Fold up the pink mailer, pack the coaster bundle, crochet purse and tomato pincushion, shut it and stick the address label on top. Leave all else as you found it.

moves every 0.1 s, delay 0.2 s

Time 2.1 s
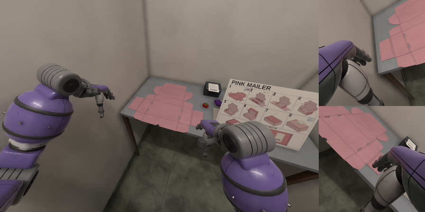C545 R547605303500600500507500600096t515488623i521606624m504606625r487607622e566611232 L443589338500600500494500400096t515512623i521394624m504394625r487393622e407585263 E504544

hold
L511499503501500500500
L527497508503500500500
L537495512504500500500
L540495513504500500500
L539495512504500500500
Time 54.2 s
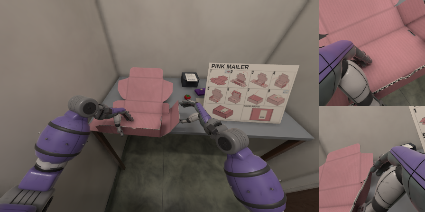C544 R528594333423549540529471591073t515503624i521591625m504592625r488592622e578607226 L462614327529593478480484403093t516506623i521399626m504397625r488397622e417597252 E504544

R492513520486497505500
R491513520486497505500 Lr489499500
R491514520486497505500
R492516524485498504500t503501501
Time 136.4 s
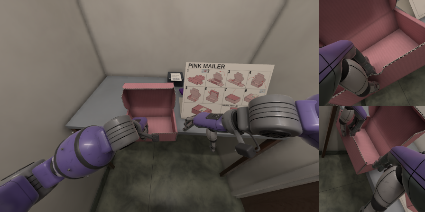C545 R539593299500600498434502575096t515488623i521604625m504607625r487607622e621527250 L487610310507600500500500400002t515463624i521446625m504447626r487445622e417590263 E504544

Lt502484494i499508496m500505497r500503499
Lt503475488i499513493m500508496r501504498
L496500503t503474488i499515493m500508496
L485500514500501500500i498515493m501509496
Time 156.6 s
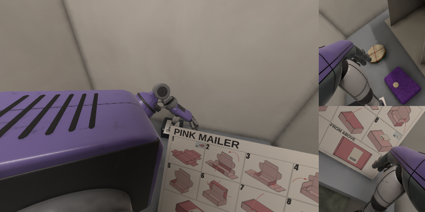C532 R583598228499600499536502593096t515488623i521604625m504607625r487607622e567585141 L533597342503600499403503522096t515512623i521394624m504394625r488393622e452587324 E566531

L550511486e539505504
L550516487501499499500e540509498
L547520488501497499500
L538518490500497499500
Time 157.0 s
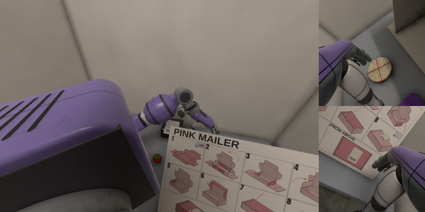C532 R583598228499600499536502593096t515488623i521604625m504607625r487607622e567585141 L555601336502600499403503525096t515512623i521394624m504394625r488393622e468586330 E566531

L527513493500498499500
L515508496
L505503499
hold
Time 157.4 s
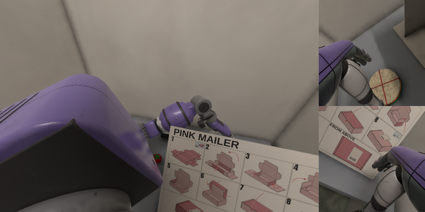C532 R583598228499600499536502593096t515488623i521604625m504607625r487607622e567585141 L572608332502600499402502522096t515512623i521394624m504394625r488393622e482590327 E566531

L500499500500499499500
hold
L500500500
hold
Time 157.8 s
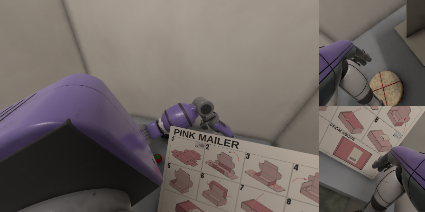C532 R583598228499600499536502593096t515488623i521604625m504607625r487607622e567585141 L573609332503600499402503521096t515512623i521394624m504394625r488393622e482590326 E566531

hold
hold
L499501500
hold
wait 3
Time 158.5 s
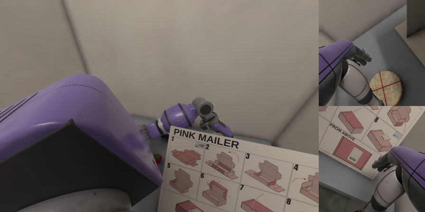C532 R583598228499600499536502593096t515488623i521604625m504607625r487607622e567585141 L573609332503600499402504521096t515512623i521394624m504394625r488393622e482590326 E566531

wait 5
L502510501
L503521501
L502526501
L500526500
L500522500
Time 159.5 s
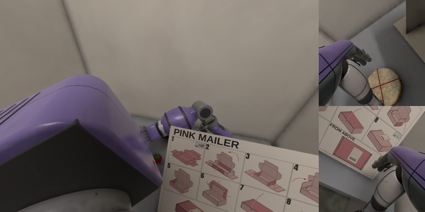C532 R583598228499600499536502593096t515488623i521604625m504607625r487607622e567585141 L574615332503600499402503521096t515512623i521394624m504394625r488393622e482592325 E566531

L500516500
L500508500
L500503500
L500500500
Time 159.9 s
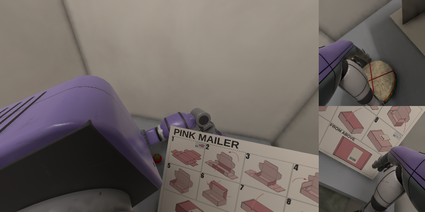C532 R583598228499600499536502593096t515488623i521604625m504607625r487607622e567585141 L574623332503600499402503521096t515512623i521394624m504394625r488393622e480594323 E566531

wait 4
Lt500496501i500508501m500505500r500505500
Li500509501
Lt500496501i500508501
Lt500493501i500506500m500505500r500504500
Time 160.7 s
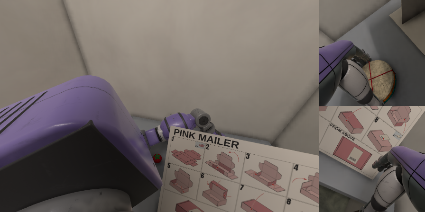C532 R583598228499600499536502593096t515488623i521604625m504607625r487607622e567585141 L574623332503600499402504521096t515511623i521396625m504394625r488394622e480595323 E566531

Lt500494500i500506500r500504500
Lt500499500i500500501m500505500r500504500
Lt500501500i500499500m500505500r500504500
Lm500505500r500504500
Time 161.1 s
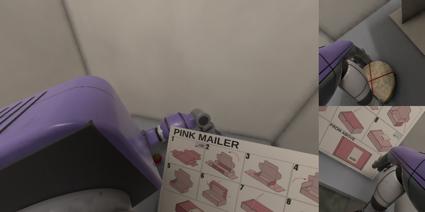C532 R583598228499600499536502593096t515488623i521604625m504607625r487607622e567585141 L574623332503600499402504521088t515506624i521404625m504401625r488401622e480595323 E566531

Li500499500m499505500r500504500
Lt500494501i500501500m499500500r500505500
Lt500487502i500505501m500501500
Lt500480502i500510501m500503500
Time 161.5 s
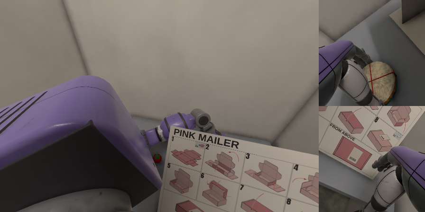C532 R583598228499600499536502593096t515488623i521604625m504607625r487607622e567585141 L574623332503600499402504521089t515508624i521403625m504406625r488405622e480595323 E566531

L500498500t500481502i499510501m501506500
L500492500i499511501m500508500
L500484500
L500473500
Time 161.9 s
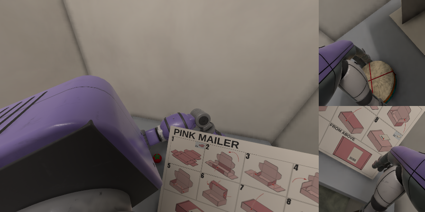C532 R583598228499600499536502593096t515488623i521604625m504607625r487607622e567585141 L574623332503600499402504521084t515503625i521404625m504404625r488409622e480594323 E566531

L500471500m501507500
L500483500
hold
hold
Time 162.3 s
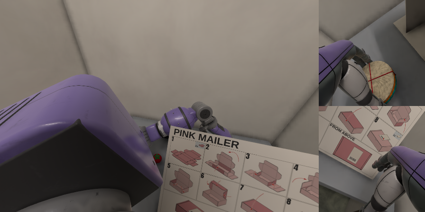C532 R583598228499600499536502593096t515488623i521604625m504607625r487607622e567585141 L574613332504600499402504521084t515503625i521404625m504405625r488409622e482591326 E566531

hold
hold
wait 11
L494482501500501500500
L486466503
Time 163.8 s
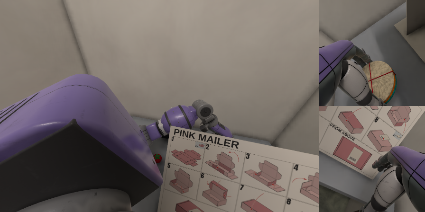C532 R583598228499600499536502593096t515488623i521604625m504607625r487607622e567585141 L574612332503600499402504521084t515503625i521404625m504404625r488409622e482591326 E566531

L470469507500502500500
L455483509500504500500e464493506
L447490511500504500500e455495501
L448494511499503501500e456495497
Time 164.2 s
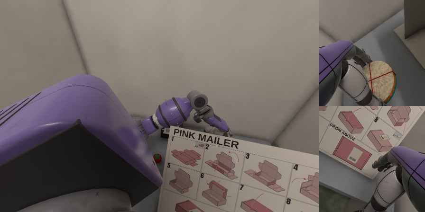C532 R583598228499600499536502593096t515488623i521604625m504607625r487607622e566585141 L564601334504600500403504523084t515503625i521404625m504405625r488409622e477587329 E566531

L447496513500502501500e457496492
L447499513500502501500e461501487
L446500513500502501500e466504483
L447499512499502501500e471506481
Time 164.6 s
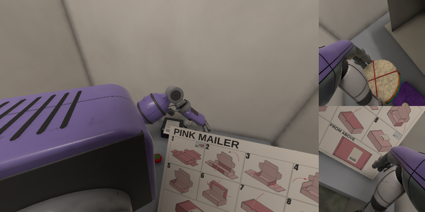C532 R583598228499600499536501593096t515488623i521604625m504607625r487607622e567585141 L541599340504600500404504527083t515503625i521404625m504406626r488409622e458585328 E566531

L447500506
L445501499500499501500
L445501496e468504471
L445501496500499501500e460492473
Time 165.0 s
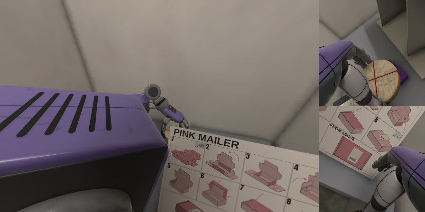C532 R583598228499600499536502593096t515488623i521604625m504607625r487607622e566585141 L518598343504600499404505529083t515503625i521404625m504406626r488409622e445588319 E566531

L445501496499499501500e458486472
L446501495499498501500e462485470
L445501493500496501500e467488465
L445501491500494501500e468487460
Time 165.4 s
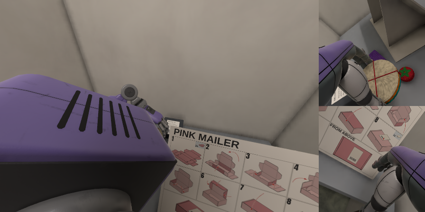C532 R583598228499600499536502593096t515488623i521604625m504607625r487607622e567585141 L494598341505600499404505527083t515503625i521404625m504406626r488409622e429587306 E566531

L445501490499493501500t500484501i499512501e469481459
L445500491499493501500e473480460
L445500491500493501500e480484461
L447501490500493501500e482481462
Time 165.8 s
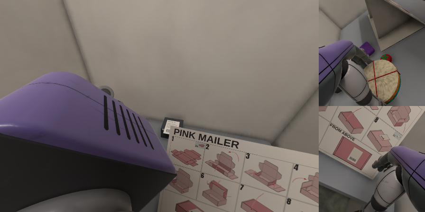C532 R583598228499600499536502593096t515488623i521604625m504607625r487607622e567585141 L471599337504600499402504518083t514503625i521404625m504406626r488409622e415581289 E566531

L447501490500492501500e486482465
L447500491500491501500e489482468
L453500494499488500500e490479471
L458500498499484500500
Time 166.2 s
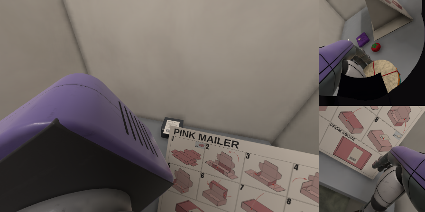C532 R583598228499600499536502593096t515488623i521604625m504607625r487607622e567585141 L447599333504600500400504507083t514503625i521404625m504406626r488409622e407574273 E566531

L460500500500481501500
L462500501500481501500
L465500502500481501500
L469500504500481500500
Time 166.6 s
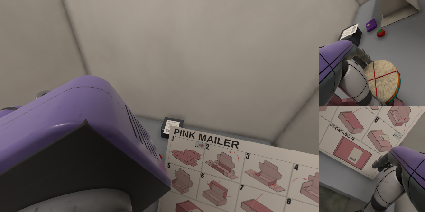C532 R583598228499600499536502593096t515488623i521604625m504607625r487607622e567585141 L429599332504600501402504482083t514503625i521404625m504406626r488409622e405568261 E566531

L477500506500481500500
L483500508500481501500t502484502
L485500508500482501500
L485500510500481500500
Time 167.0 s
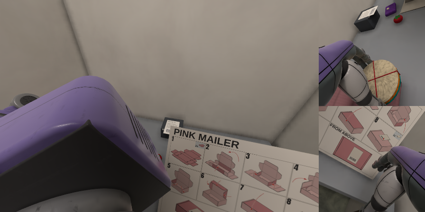C532 R583598228499600499536502593096t515488623i521604625m504607625r487607622e567585141 L417599334504600501411504454083t514503625i521404625m504406626r488409622e405567257 E566531

L488500514500481500500
L491500519500481500500
L499502527501482501500
L505508532501484501500
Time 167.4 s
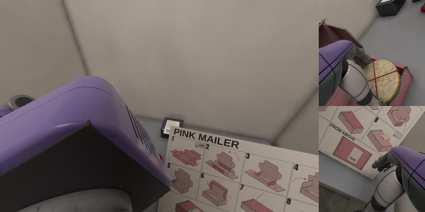C532 R583598228499600499536502593096t515488623i521604625m504607625r487607622e567585141 L411599340503600502428503431083t515503625i521404625m504407626r488409622e405567255 E566531

L505527523500489500500
L503544510500494500500t500484501m500504500
L501544502501497500500
L500534500
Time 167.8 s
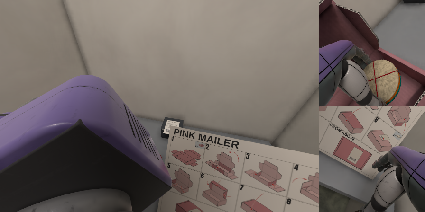C532 R583598228499600499536502593096t515488623i521604625m504607625r487607622e567585141 L411607350502600502444503417083t515503625i521404625m504407626r488409622e405570260 E566531

L500523500
L500515500
L501509499
L500505499
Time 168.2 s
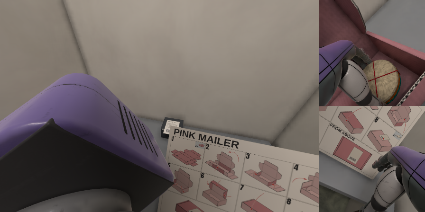C532 R583598228499600499536502593096t515488623i521604625m504607625r487607622e567585141 L411620351502600503445504416083t515503625i521404625m504407626r488409622e409577259 E566531

hold
L500501500
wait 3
Lt499491501i500507501m501503500
Lt500498500i500501500m500501500
Lt500501500i500499500m500499500r500499500
Lt500501500i500498500m500498500r500498500
Lt500502500i500498500m500497500r500497500
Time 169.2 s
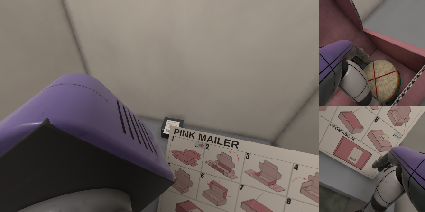C532 R583598228499600499536502593096t515488623i521604625m504607625r487607622e567585141 L412622351502600503445504416084t515504624i521404625m504406625r488409622e410578259 E566531

Lt500502500i500498500m500497500r500497500
Lt500506499i500494499m500491500r500489500
Lt500504500r500489500
Li500496500
hold
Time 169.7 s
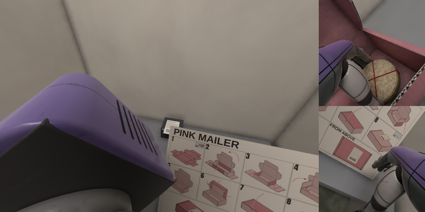C532 R583598228499600499536502593096t515488623i521604625m504607625r487607622e567585141 L412622351502600503445504416096t515509624i521398625m504399626r488401622e410578259 E566531

Lr500499500
hold
Lt500501500
hold
hold
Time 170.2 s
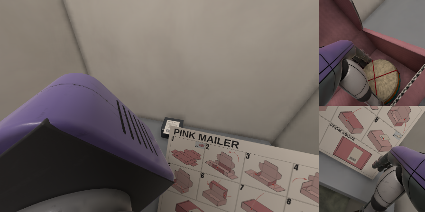C532 R583598228499600499536502593096t515488623i521604625m504607625r487607622e567585141 L412622351502600503445504416096t515510623i521395625m504396626r488395622e410578259 E566531

hold
hold
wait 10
L499477499t500501500i500499500m500498500r500498500
L499454497
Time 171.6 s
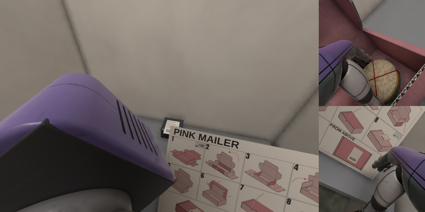C532 R583598228499600499536502593096t515488623i521604625m504607625r487607622e567585141 L412622351502600503445504416096t515511623i521396625m504396626r488395622e410578259 E566531

L500446494500502500500
L500451489500506500500
L498470477500512500500
L496489467499516500500
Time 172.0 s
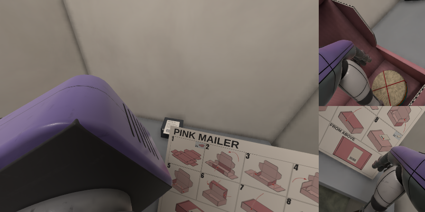C532 R583598228499600499536502593096t515488623i521604625m504607625r487607622e567585141 L411604349502600503443504418096t515512623i521396625m504394626r488393622e406571258 E566531

L501498471499518500500
L508500480500520499500
L513501488500519499500
L515501490499519500500
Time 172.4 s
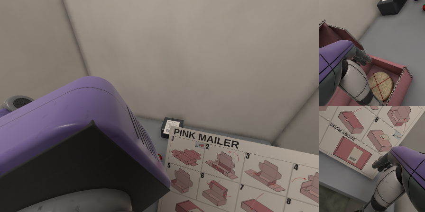C532 R583598228499600499536502593096t515488623i521604625m504607625r487607622e567585141 L411598337502600503425503434096t515512623i521396625m504394626r488393622e405566253 E566531

L515501491499519500500
L517501492499519500500
L523500494500519500500
L530500497500519500500
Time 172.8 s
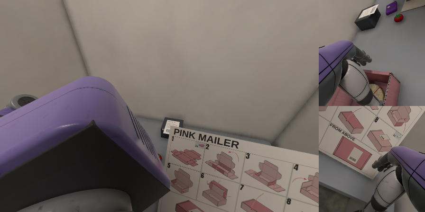C532 R583598228499600499536502593096t515488623i521604625m504607625r487607622e567585141 L418599332503600502409503458096t515512623i521396625m504394626r488393622e405566254 E566531

L536500498499519499500
L538500500499518499500
L540500501500518500500
L542500501500517500500
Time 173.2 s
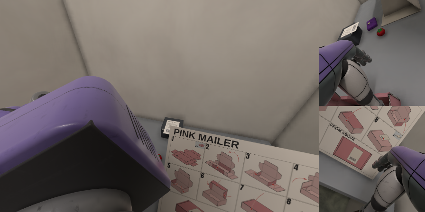C532 R583598228499600499536502593096t515488623i521604625m504607625r487607622e567585141 L432599331503600500401503486096t515512623i521396625m504394626r488393622e404567259 E566531

L546500504499513500500
L551500508498508500500
L553500510497505499500
L554500510497504499500
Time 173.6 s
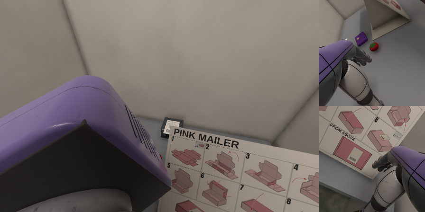C532 R583598228499600499536502593096t515488623i521604625m504607625r487607622e567585141 L451599332502600499400503508096t515512623i521396625m504394626r488393622e404568269 E566531

L554500510498504500500
L553500509498504500500
L553500508498503499500
L555500507497502499500
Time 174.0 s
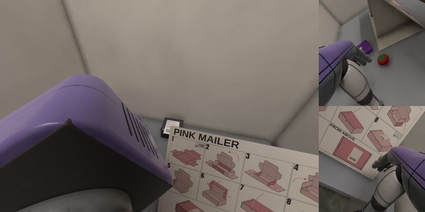C532 R583598228499600499536502593096t515488623i521604625m504607625r487607622e567585141 L474599336502600494401503515096t515512623i521396625m504394626r488393622e407568287 E566531

L555501504497500500500
L554502502496497500500
L554503500496496500500
L554505500496495500500
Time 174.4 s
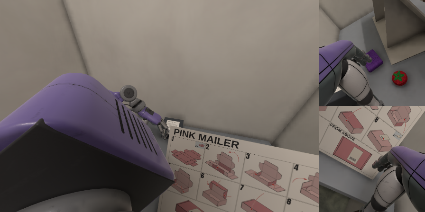C532 R583598228499600499536502593096t515488623i521604625m504607625r487607622e567585141 L498599338501599489402503517096t515512623i521396625m504394626r488393622e415567306 E566531

L552513498497493499500
L546520496499492499500
L537520495500493499500
L525515497501494499500e513489514
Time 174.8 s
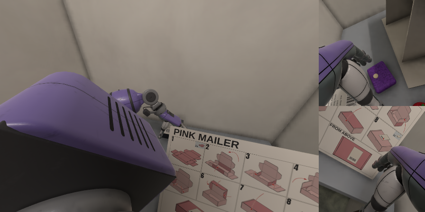C532 R583598228499600499536502593096t515488623i521604625m504607625r487607622e567585141 L521603337501599483400503509096t515512623i521396625m504394626r488393622e427562323 E566531

L513509499e506493507
L504503500e500499501
Le498500499
hold
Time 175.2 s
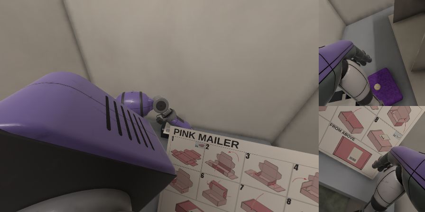C532 R583598228499600499536502593096t515488623i521604625m504607625r487607622e567585141 L530609336502599484400503503096t515512623i521396625m504394626r488393622e433558330 E566531

hold
hold
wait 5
L505511496502500500500
L509522492504500500500
